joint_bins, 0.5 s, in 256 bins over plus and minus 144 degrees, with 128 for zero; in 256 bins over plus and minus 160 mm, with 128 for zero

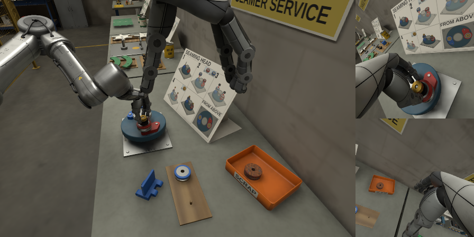R joints 120 28 -65 65 -99 97 -118, 602 116 1332, 0 0 -100, 100 0 0, 104, tips 9 -10 133, 25 112 135, 7 113 135, -11 113 131. L joints 53 101 -65 140 58 -92 128, 473 494 1002, 1 -2 -100, -35 -94 1, 34, tips 14 -25 134, 26 -75 135, 7 -75 135, -11 -43 71. Torso joints 709. Camera 566 -138 1457, 5 80 -60, 100 -8 -2

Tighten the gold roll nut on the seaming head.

128 128 128 128 128 128 128 255 128 128 128 128 128 128 128 128 128 128 128 128 131 121 130 122 141 114 149 82 128 128 128 128 128 128 128 128 128 128 128 128 128
